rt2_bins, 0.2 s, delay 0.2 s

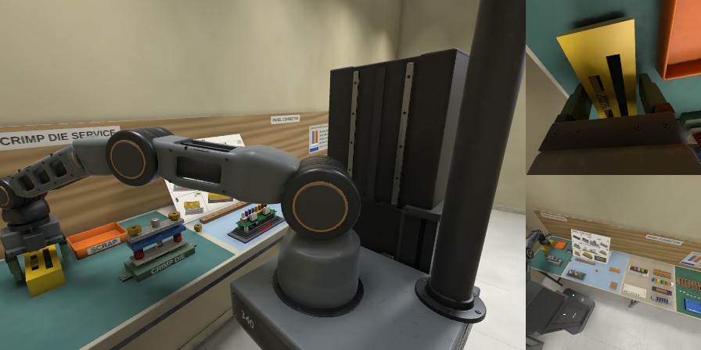R 456 -501 30, 0 -1 -100, -100 -9 0, 74. Base. Camera 362 225 366, -61 -75 -26, -77 64 -3

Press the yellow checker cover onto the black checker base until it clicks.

0 128 128 128 128 128 128 126 128 128 128
